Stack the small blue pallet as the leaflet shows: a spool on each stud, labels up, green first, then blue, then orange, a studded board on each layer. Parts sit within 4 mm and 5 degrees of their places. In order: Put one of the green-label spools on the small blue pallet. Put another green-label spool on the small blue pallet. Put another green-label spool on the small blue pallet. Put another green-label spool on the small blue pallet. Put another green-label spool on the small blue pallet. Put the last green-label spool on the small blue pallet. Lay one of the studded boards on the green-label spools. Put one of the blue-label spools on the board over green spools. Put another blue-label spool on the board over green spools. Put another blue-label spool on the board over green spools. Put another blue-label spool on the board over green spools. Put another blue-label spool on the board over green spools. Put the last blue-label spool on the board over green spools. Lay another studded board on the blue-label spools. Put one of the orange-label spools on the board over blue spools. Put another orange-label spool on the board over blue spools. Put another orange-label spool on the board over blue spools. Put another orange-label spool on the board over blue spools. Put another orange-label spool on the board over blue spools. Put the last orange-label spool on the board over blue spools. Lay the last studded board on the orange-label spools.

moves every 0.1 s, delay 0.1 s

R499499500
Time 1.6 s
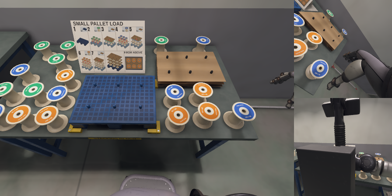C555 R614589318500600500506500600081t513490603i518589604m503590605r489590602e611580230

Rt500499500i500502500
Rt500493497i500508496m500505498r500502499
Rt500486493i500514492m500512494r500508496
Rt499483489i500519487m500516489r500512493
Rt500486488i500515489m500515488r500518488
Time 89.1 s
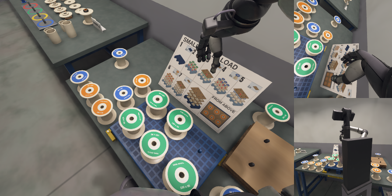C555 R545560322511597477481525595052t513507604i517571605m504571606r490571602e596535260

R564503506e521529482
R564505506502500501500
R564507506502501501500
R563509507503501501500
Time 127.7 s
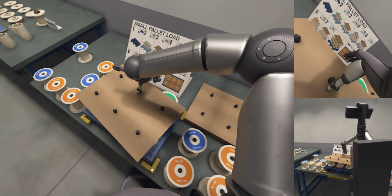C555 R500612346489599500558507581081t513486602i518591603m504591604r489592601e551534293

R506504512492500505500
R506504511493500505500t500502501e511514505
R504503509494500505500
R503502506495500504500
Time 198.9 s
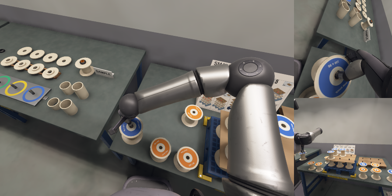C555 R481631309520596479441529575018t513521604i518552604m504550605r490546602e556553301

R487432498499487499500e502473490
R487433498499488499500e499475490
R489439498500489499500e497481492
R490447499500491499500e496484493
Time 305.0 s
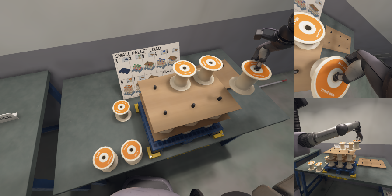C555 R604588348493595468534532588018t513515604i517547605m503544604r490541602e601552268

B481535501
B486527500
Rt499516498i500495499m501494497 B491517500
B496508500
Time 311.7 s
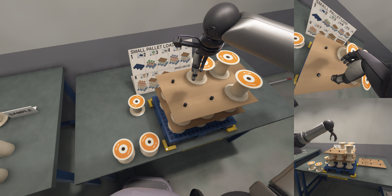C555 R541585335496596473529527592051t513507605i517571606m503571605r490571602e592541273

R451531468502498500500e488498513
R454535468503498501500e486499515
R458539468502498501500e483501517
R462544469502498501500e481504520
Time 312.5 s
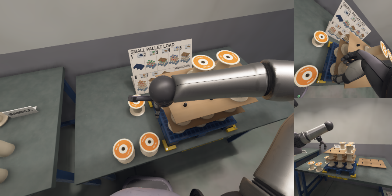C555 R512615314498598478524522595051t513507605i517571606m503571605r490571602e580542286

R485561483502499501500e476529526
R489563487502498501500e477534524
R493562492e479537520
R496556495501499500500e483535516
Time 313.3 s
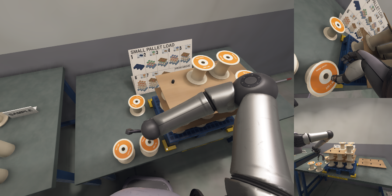C555 R507654307497598481522519596051t513507605i517571606m503571605r490571602e565564300

hold
hold
hold
R498508500
R498517499
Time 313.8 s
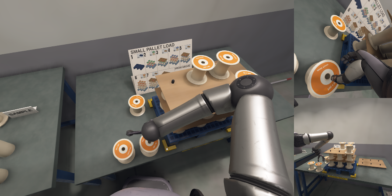C555 R507656307497598481522519596051t513507605i517571606m503571605r490571602e565566301

R498524499
R499525499
R499521499
R499516499
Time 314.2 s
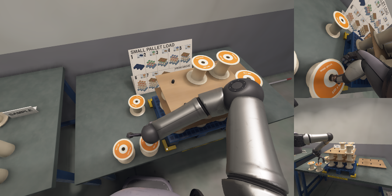C555 R506663307497598481522519596051t513507605i517571606m503571605r490571602e562571301

R499509499
hold
hold
hold
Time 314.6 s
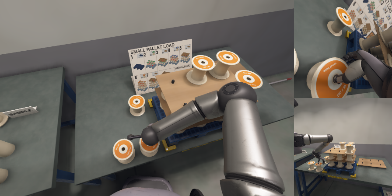C555 R506668307497598481522519596051t513507605i517571606m503571605r490571602e561574302

Rt500504500i500497500m500496500r500496500
Rt500505500i500496500m500495500r500495500
Rm500495500r500495500
Rt500504500i500495500m500495500r500495500
Rt500504500i500495500m500495500r500495500
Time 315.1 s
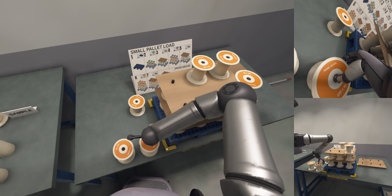C555 R506668307497598481522519596044t513511605i517568606m503567606r490567602e561574302

Rt500504500i500495500m500494500r500495500
Rt500504500i500494500m500494500r500495500
Rt500504500i500494500m500494500r500495500
Rt500505500i500494500m500494500r500495500
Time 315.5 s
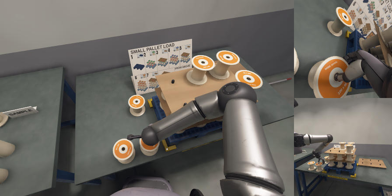C555 R506667307497598481522519596034t513515605i517562606m503560606r490561602e561574302

Rt500505500i500493500m500494500r500495500
Rt499500500i500498500m500494500r500495500
Rm500494500r500495500
Rt500500499m500494499r500495500
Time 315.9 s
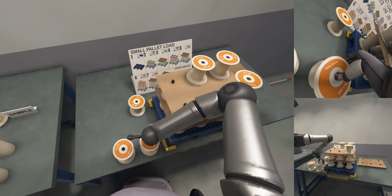C555 R506667307497598481522519596027t513516605i517557606m503553606r490555602e561574302

Rm500494499r500495500
Rt500503500i500497500m500499500r500494500
Rt500510499i500494499r500496500
Rt501515498i500492498m500499499
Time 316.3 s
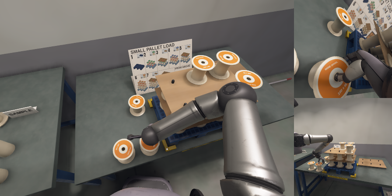C555 R506668307497598481522519596025t513514604i517556606m503547605r490548602e561574302

Rt501518496i500491497m501496498r500497499
R500498500
R500492500t501517496m500496499
R500482500
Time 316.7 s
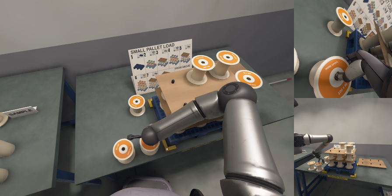C555 R506667307497598481522519596020t513517604i518553605m504547604r489546602e561574302

R499468500r500498499
R499456500e510471495
R499446500e514464492
R500440501499501500500e516462488
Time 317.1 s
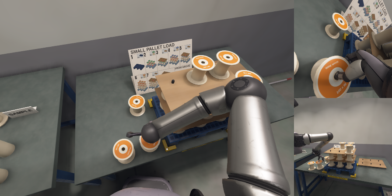C555 R506658307497598481522519596018t513519604i518551604m503547605r489545602e564567301

R500436502498501500500e516460485
R501436503498501499500i500496500m501495498e517462483
R502435505498501499500
R504436507498502500500
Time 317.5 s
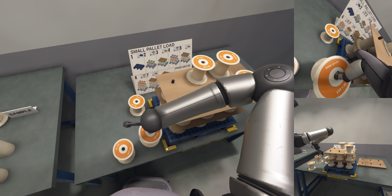C555 R507636308497598480524520595018t513519604i518551604m503547605r489545601e570553296

R505436509498502500500e518471477
R506437511498502500500e517476477
R509438514498502500500e515480478
R511439516497502500500e513483480
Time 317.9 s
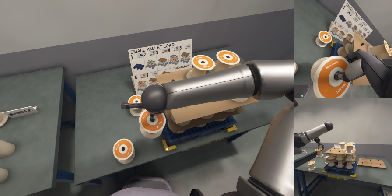C555 R508613311496598478526522594019t513518604i518552605m504547605r489545601e576542288

R514441519t499516496i499495498e512486482
R517443522498501500500e510489484
R522446525498502500500e509491486
R526449527498502500500e507494488
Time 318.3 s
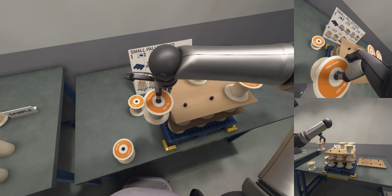C555 R514591318496597475528525593018t513519604i517551604m504547605r489545601e581536281

R532456529498502500500e508497490
R538463531498502500500i500497499r501499500e509501492
R546473531498502500500
R552483529498502500500
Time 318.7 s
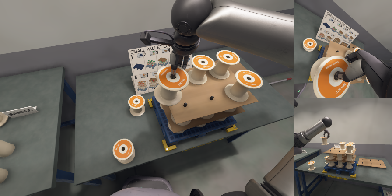C555 R525575328495596473530527591018t513519604i517551604m504547605r489545602e584535277

R556494525498502500500
R558503520e519515491
R558513514498502500500e522519488
R557521509e522521487
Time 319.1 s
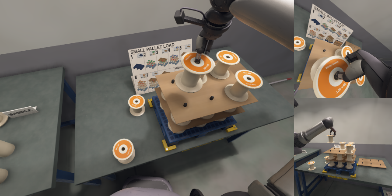C555 R544571338494595470531530590018t513519604i517551604m504547605r490545602e589538274

R555528504e523523484
R551532500499501499500t498515496i500497500m500494497
R542533497499501500500
R532532495499501500500
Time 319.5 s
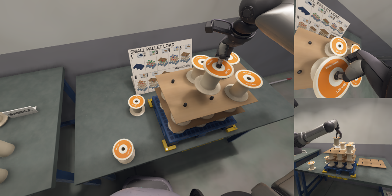C555 R565581341493595469533532589018t513519604i517551604m503547605r490545602e597546269

R519527496
R509520497
R502511499
hold
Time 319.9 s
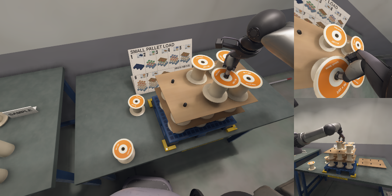C555 R574591340492594468534533588019t512519604i517552605m503547605r490545602e601551265

hold
R499499499
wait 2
R498502499500500499500
R497505498
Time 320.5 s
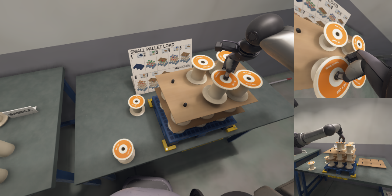C555 R574592340493594468534532588019t512519604i517552605m503547605r490545602e602552265

R497510498499500499500
R497512498
R498514499
R499513499
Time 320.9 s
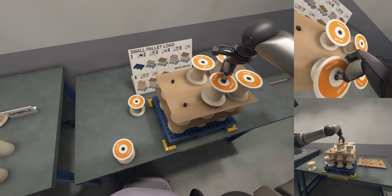C555 R574596339494594467534533588019t512519604i517552605m503547605r490545602e602552265

R499510499
R499507499
hold
hold
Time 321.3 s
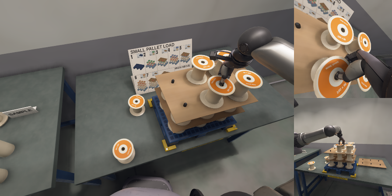C555 R574600339494594467534533588019t512519604i517552605m503547605r490545602e602554265

hold
Rt499508499i500498500m500497499
R500499501t500501500i500501500m500499500r500501500
R501499502t500499500i500502500m500502500r500502500
R502499503t500498500i500503500m500503500r500503500
R501499503t500497499i500504500m500505500r500504500
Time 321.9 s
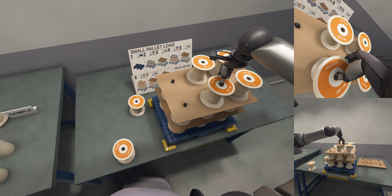C555 R574600340494594467534533588021t513517605i517553605m503548605r490546602e602554265

R501499504t500494499i500508500m500512500r500510500
R501497504t500486499i500516500m500519500r500520501
R500494502t500486499
R499488500t499489500m500511500
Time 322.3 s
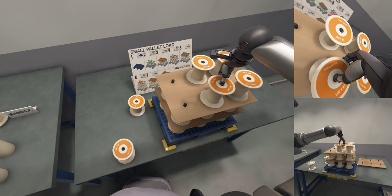C555 R575600341494594467534533588040t513509604i517562605m503560605r490557602e602553266

R498484499t500498500r500508499
R498487499t500502501
Rt500506500m501501500e500501501
Rt500506500
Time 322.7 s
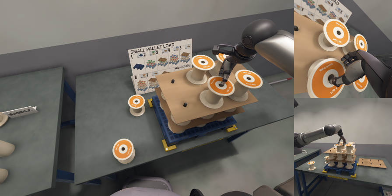C555 R575596341494594467534533588057t513501604i517571605m503571605r490571602e601552266

Rt500505500
hold
R499498499
R499490499
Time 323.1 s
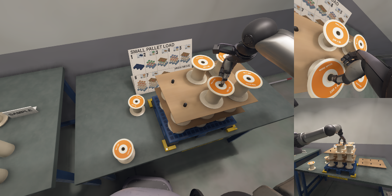C555 R575596341494594467534533588051t513507604i517571605m504571605r490572602e601553266

R498481500501500500500
R492471502501499499500
R484465503501499499500
R469466508502498499500
